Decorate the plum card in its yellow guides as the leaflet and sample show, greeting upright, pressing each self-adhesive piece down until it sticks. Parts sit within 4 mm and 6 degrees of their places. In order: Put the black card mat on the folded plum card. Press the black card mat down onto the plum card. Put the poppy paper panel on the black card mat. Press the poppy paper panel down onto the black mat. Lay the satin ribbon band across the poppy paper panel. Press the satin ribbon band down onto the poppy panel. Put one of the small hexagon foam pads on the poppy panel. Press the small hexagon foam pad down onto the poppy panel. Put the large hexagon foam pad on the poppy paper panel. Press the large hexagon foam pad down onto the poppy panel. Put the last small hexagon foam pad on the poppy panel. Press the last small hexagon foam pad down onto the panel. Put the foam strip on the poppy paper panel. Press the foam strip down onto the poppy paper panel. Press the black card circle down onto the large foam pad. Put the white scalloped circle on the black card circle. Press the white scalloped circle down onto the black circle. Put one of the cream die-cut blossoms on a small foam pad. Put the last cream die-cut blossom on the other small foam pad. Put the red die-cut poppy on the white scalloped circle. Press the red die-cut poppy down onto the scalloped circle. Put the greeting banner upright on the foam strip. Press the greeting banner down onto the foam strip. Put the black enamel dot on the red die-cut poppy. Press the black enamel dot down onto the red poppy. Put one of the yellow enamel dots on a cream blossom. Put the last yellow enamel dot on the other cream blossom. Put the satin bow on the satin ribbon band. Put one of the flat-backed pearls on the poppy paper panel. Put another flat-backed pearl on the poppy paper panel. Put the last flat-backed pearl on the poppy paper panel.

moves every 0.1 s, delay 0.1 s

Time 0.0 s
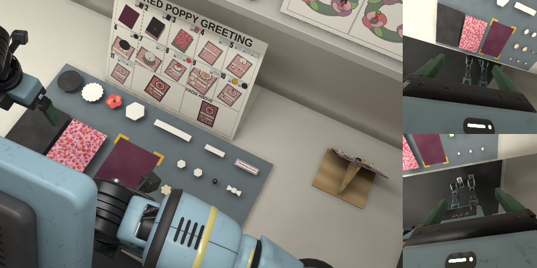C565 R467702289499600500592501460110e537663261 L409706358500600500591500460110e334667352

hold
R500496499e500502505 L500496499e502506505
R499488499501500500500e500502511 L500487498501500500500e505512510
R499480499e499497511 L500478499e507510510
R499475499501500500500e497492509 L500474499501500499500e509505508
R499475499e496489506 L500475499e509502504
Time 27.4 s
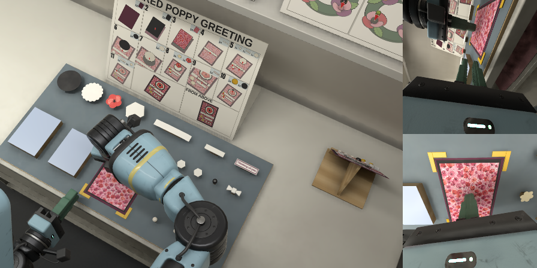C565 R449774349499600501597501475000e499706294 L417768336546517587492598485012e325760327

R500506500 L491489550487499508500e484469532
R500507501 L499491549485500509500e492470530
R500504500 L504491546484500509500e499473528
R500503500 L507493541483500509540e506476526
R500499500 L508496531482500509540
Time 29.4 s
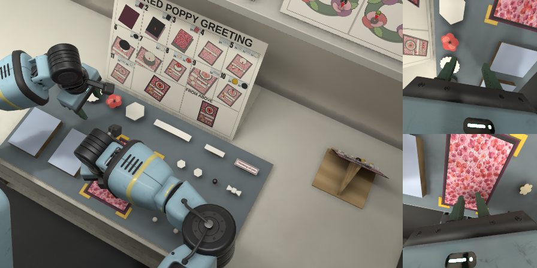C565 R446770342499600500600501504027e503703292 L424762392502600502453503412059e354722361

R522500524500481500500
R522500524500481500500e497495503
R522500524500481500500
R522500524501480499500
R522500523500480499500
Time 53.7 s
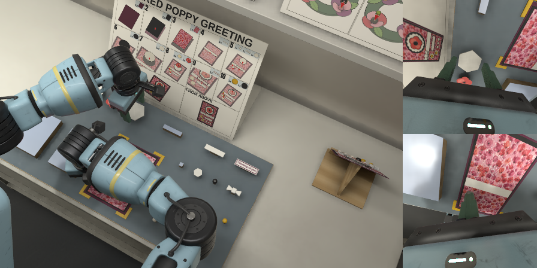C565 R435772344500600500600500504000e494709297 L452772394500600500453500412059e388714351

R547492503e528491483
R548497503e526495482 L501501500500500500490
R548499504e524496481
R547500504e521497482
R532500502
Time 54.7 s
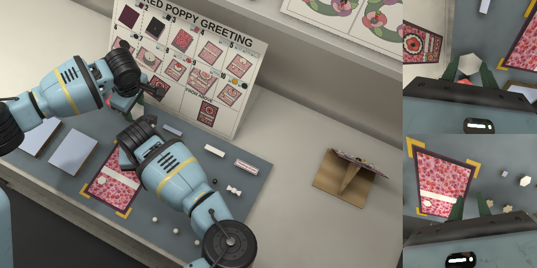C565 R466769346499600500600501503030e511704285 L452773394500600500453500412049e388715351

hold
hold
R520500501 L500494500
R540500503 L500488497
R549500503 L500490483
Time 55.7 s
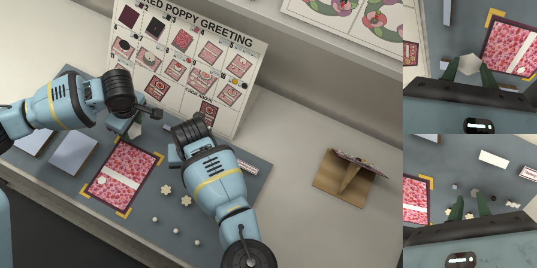C565 R496769348499600500600501503030e519703276 L452769375500600501453501412049e379723353

L499506455
L498510458
L499508472
L500503489
hold
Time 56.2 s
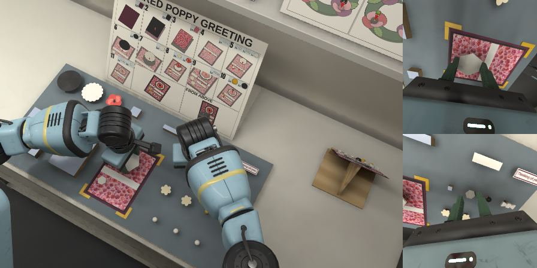C565 R497769348499600500600501503030e520702276 L451772356500600500453500412049e376731350

hold
hold
R500500500 L500506500
L501512500
L500511500
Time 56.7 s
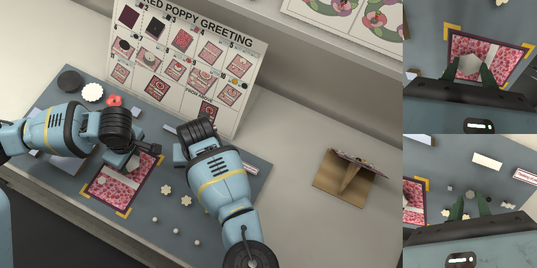C565 R497769348500600500600500503030e520702276 L451774356500600500453500412049e376732349

L500505501
L500502501
L500501500500500500506
hold
hold
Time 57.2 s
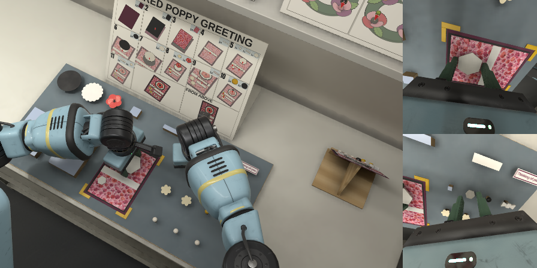C565 R497769348499600500600501503030e520702276 L451776356500600500453500412055e376733349

hold
L500499500
L500495500
L500491500
L500492500
hold
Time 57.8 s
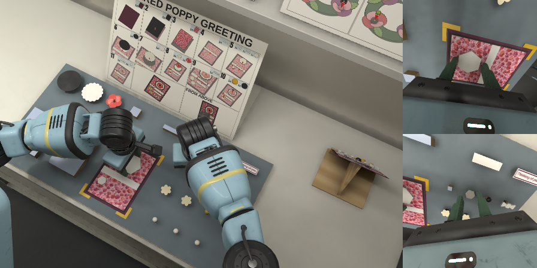C565 R497769348499600500600501503030e520702276 L451774356500600500453500412055e376732349

L500499500
L500500500500500500460
L500500500500500500460
L500500500500500500466
hold
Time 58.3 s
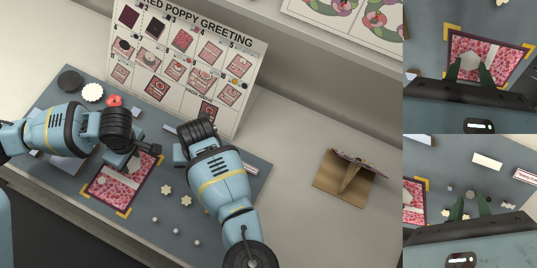C565 R497769348499600500600501503030e520702276 L451773356500600500453500412034e376732349

hold
hold
L500501500
L500504500
L500507500
L500508500
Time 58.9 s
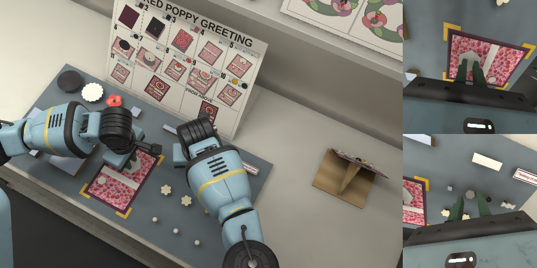C565 R497769348499600500600501503030e520702276 L451774356500600500453500412014e376732349

L500507500
L500504500
L500504500
hold
hold
R500506501 L500494500
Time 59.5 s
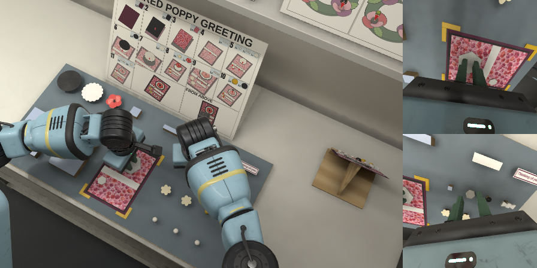C565 R497769348499600500600500503030e520702276 L451776356500600500453500412014e376733349

R501511501 L498485503
R501510500 L489482516
R500505500 L478487529500500500540
R499502500 L472494536500500500540
R499501500500500500487 L472497537500500500540
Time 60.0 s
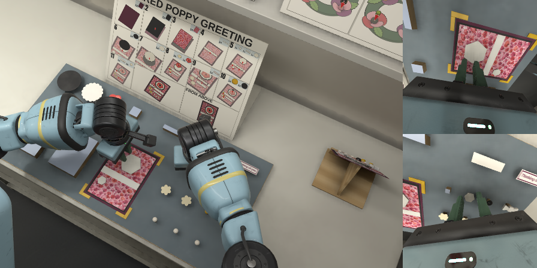C565 R498773348499600500600501503030e519704276 L447770362500600500453500412022e372730352

L472500537500500500540
L473500536500500500528
R499500500 L471500537
L471500537
L472501537
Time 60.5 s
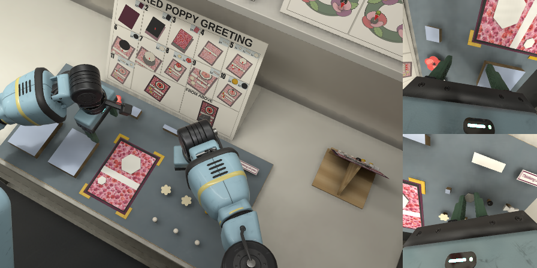C565 R498773348500600500600500503020e519704276 L431769382500600500453500412079e359727358

R499499500 L473500536
R499493500 L473500536
R497487499 L472500537
R481489496 L471500537
R462495493 L472500537
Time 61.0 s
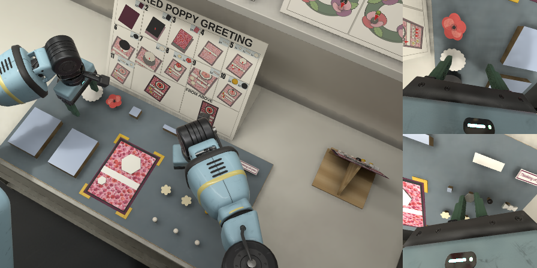C565 R497770348499600501600501503020e519703276 L416769401500600500453500412079e351723361

R453499491 L473501537
R453500491e491500512 L475501534
R452500491e489500514 L484500522
R452500491e486501515 L494500508
R452500490
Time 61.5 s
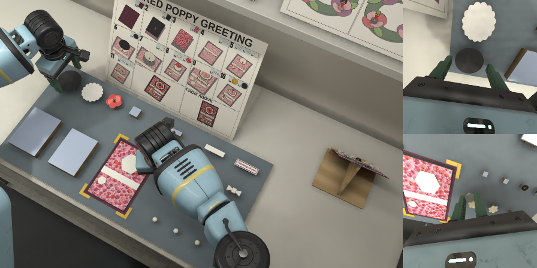C565 R474769344500600500600500503020e516703281 L403769418500600499453500412079e349719363

R453500491
R452501491
R452501492 L500500500
R452505491
R455509491e475507517
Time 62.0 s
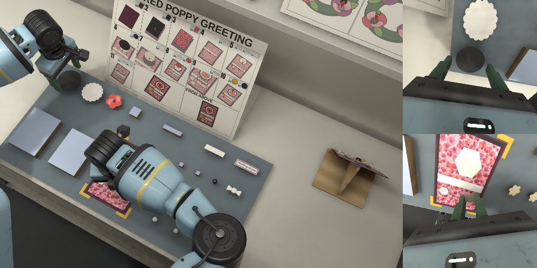C565 R448769339500600500600500503020e505706290 L403769419500600500453500412079e349718363

R473508494e484503511
R491503498
hold
hold
hold
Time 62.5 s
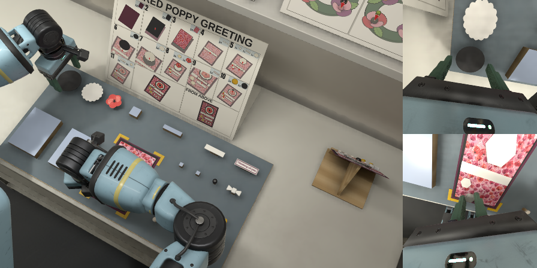C565 R436772336500600500600500503020e498708294 L403769419500600500453500412079e349719363

hold
R500506500
R500512500
R500511500500501500500
R500506501
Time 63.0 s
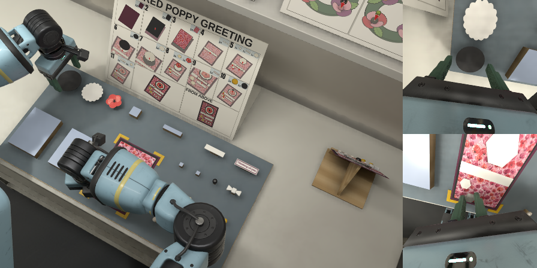C565 R436775336500600500600500503020e498709294 L403769419500600500453500412079e349719363

R500502500500500500500
R500501500500500500510
R500500500500500500506
hold
hold
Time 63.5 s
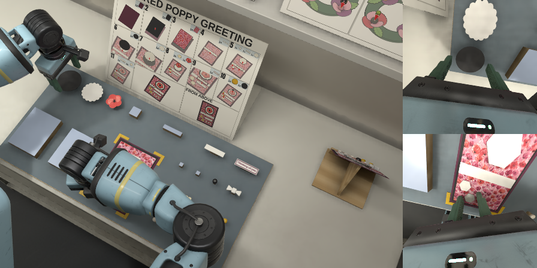C565 R436776336500600500600500502026e498710294 L403769419500600500453500412079e349719363

hold
R500495500
R500490500
R500491500
hold
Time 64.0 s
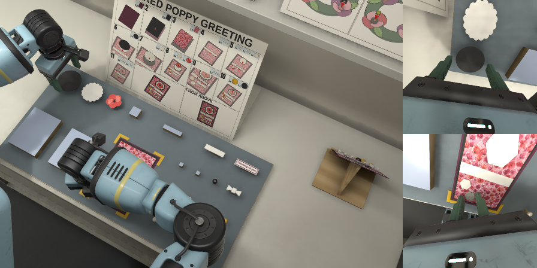C565 R436774336500600500600500503026e498709294 L403769419500600500453500412079e349719363

hold
R500500500500500500474
hold
hold
hold
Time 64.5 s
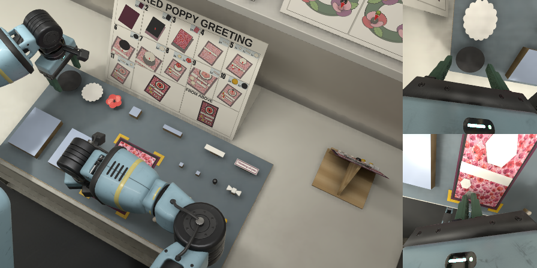C565 R436773336500600500600500503001e498708294 L403769419500600500453500412079e349719363

hold
R500503500
R500507500
R500508500
R500507500
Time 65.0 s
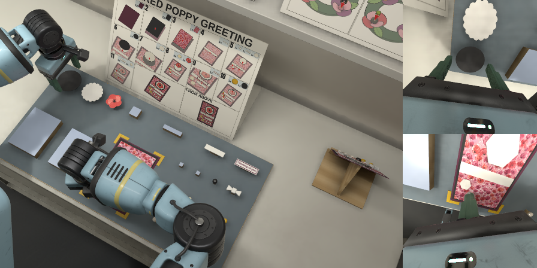C565 R436775336500600500600500503000e498709294 L403769419500600500453500412079e349719363

R500505500
hold
hold
hold
R500494500
R503485501500499500500
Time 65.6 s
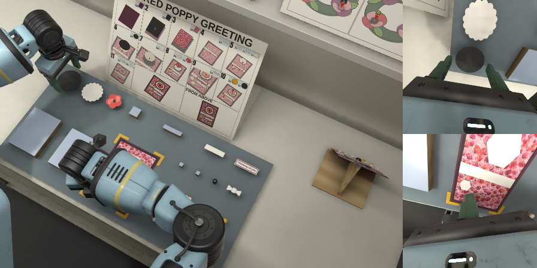C565 R436776336500600500600500503000e498710294 L403770419500600500453500412079e349719363

R518482507500493500500
R534487512500486500523
R542493515500483500500
R543498516500482500500
R542500516500482500500e514492490
